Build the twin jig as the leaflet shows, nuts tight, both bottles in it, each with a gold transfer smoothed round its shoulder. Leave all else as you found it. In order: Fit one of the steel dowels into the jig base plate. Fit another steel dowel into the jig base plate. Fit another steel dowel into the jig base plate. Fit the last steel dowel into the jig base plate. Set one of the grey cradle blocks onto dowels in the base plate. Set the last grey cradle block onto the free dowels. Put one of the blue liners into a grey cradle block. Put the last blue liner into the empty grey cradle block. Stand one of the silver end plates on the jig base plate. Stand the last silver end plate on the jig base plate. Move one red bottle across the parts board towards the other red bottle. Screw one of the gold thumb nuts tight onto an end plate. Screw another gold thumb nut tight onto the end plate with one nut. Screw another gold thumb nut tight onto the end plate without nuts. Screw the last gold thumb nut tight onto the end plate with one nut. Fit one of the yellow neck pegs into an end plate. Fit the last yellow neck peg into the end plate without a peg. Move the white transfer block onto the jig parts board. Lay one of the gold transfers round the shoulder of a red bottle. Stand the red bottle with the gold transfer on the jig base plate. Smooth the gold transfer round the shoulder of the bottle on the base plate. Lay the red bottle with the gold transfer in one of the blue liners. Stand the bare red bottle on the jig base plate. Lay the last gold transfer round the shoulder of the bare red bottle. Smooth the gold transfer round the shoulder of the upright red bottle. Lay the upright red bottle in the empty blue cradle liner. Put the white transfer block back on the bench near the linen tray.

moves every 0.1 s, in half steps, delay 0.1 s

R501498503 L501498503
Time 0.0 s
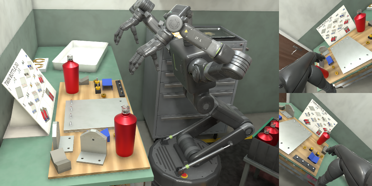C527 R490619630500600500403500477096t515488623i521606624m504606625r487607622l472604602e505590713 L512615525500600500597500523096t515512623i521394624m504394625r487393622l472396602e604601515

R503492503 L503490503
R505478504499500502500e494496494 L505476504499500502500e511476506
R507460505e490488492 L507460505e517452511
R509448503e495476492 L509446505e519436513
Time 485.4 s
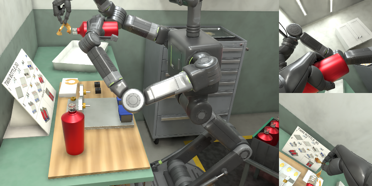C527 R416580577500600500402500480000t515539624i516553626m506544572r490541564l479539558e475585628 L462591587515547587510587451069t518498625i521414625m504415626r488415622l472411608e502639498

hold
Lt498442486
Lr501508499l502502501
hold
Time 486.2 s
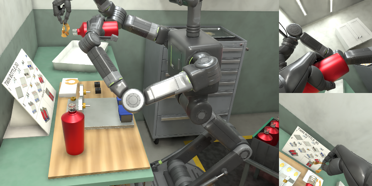C527 R416580577500600500402500480000t515539624i516553626m506544572r490541564l479539558e475585628 L462591587515547587510587451069t518499625i520414625m504415626r488415622l472407608e502639498

hold
Lt495441486m501515497l501499499
hold
hold
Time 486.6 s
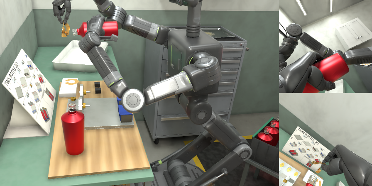C527 R416580577500600500402500480000t515539624i516553626m506544572r490541564l479539558e475585628 L462591587515547587510587451069t518499625i520414625m504415626r488415622l473404607e502639498

hold
hold
hold
Lt494441485r501507499l501500500
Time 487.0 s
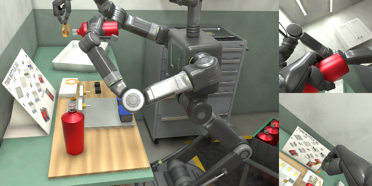C527 R416580577500600500402500480000t515539624i516553626m506544572r490541564l479539558e475585628 L462591587515547587510587451069t517499625i520415625m504415626r488415622l473404607e502639498

hold
hold
Li500528496l500499500
hold
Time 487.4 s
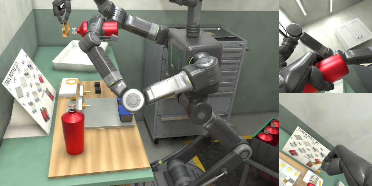C527 R416580577500600500402500480000t515539624i516553626m506544572r490541564l479539558e475585628 L462591587515547587510587451069t513499624i520415625m504415626r488414622l473401605e502639498

Lt499441486l500499500
Lr501508500l499498499
hold
Lt502442486l499501500
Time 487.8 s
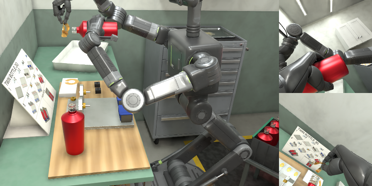C527 R416580577500600500402500480000t515539624i516553626m506544572r490541564l479539558e475585628 L462591587515547587510587451069t512499624i521415625m504414626r488413622l473398604e502639498

hold
hold
Lr501507499l499502501
hold
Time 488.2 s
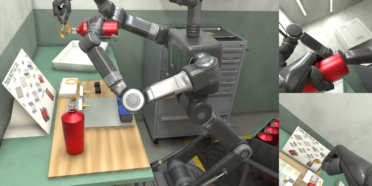C527 R416580577500600500402500480000t515539624i516553626m506544572r490541564l479539558e475585628 L462591587515547587510587451069t514499624i521415625m504414626r488414622l472400605e502639498

hold
hold
Lt501441486r501508499
hold
